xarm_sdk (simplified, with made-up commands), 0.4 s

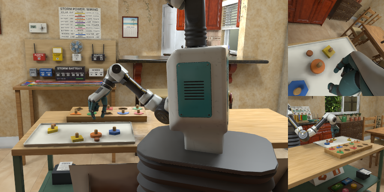R 507 -301 87, 1 0 -100, 55 84 0, 16, tips 15 25 125, 15 69 126, 6 44 74, -10 40 66, -21 39 60. Base. Camera -95 854 461, 30 -93 -21, -95 -31 2
arm.set_servo_cartesian([506.7, -301.3, 87.0, 179.9, 0.3, 147.0])
arm.set_gripper_position(145)
arm.move_thumb(15.4, 25.0, 124.6)
arm.move_index(15.4, 69.0, 125.7)
arm.move_middle(6.2, 43.8, 74.3)
arm.move_ring(-9.8, 40.0, 65.8)
arm.move_little(-21.4, 38.7, 59.7)
base.move(0.0, 0.0, 0.0)

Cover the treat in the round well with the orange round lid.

arm.set_servo_cartesian([491.4, -245.6, 64.2, 180.0, 0.0, 159.2])
arm.set_gripper_position(144)
arm.move_thumb(15.4, 25.1, 124.6)
arm.move_index(14.8, 69.2, 125.5)
arm.move_middle(6.2, 43.9, 74.5)
arm.move_ring(-9.9, 40.0, 65.4)
arm.move_little(-21.2, 38.8, 59.7)
